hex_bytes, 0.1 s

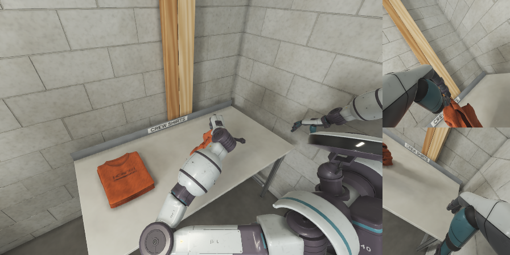R 804 784 947, 0 100 0, -53 0 85, 119, tips 21 -14 152, 30 130 154, 6 130 155. L 147 615 788, -7 81 59, 10 59 -80, 0, tips 22 -54 151, 30 -69 154, 6 -66 153. Base. Camera 1004, 1 61 79, 100 -2 0

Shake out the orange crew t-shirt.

8008008008008008000008008008008008008008008008008017927BC8417FB7FEFFF800800800800800800800800800800800800
